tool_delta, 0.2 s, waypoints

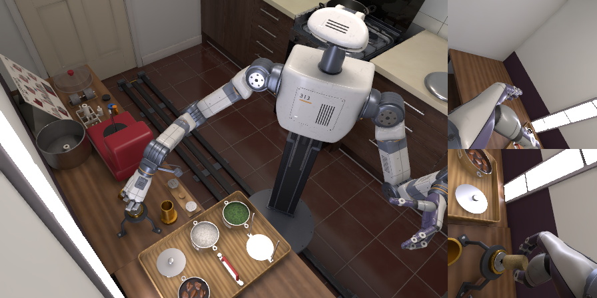R -292 1089 631, -46 88 9, -19 0 -98, 28, tips 15 24 124, 23 67 125, 6 67 125, -10 42 59, -22 40 54. L 509 809 421, -99 13 -9, -12 -21 97, 96, tips 15 12 123, 21 -106 124, 4 -106 125, -13 -107 122, -28 -104 102. Base. Camera 1270, 3 77 63, 100 -4 0

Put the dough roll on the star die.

R506500509500500500485t500505499i500497499m500499500r500500500l500500500 L500500500 B500500500
